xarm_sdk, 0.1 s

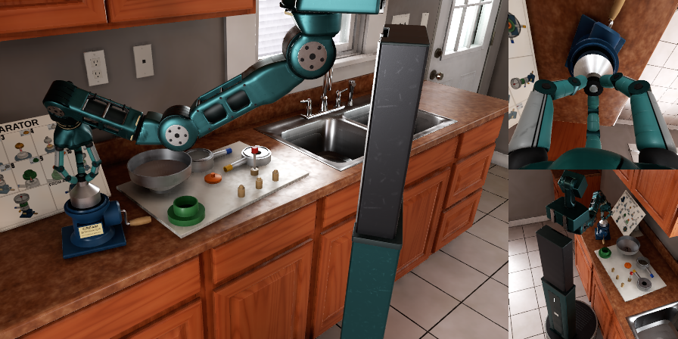R 649 132 204, -1 0 -100, -59 81 0, 23, tips 0 -19 151, 17 10 151, -18 10 152. Base. Camera -73 959 752, 26 -85 -46, -96 -29 1
arm.set_servo_cartesian([649.3, 132.0, 204.1, 179.8, -0.3, -143.7])
arm.set_gripper_position(130)
arm.move_thumb(0.0, -18.8, 151.3)
arm.move_index(16.8, 9.7, 151.3)
arm.move_middle(-17.7, 10.2, 151.5)
base.move(0.0, 0.0, 0.0)

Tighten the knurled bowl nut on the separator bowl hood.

arm.set_servo_cartesian([648.6, 131.6, 204.8, 179.7, -0.4, -149.8])
arm.set_gripper_position(109)
arm.move_thumb(0.0, 10.5, 132.0)
arm.move_index(-18.7, -10.4, 121.1)
arm.move_middle(19.2, -11.2, 121.2)
